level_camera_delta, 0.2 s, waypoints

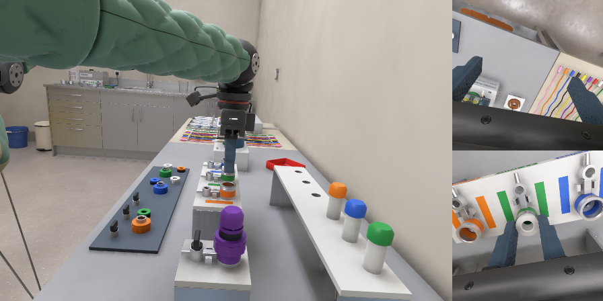R 19 182 560, 0 100 0, 0 0 100, 27. L -303 -34 1169, 0 100 0, -13 0 99, 110. Base. Camera 335, 2 26 96, 100 -7 0

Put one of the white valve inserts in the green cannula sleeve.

R501502500500501500514 L500500500500500500500 B500500500
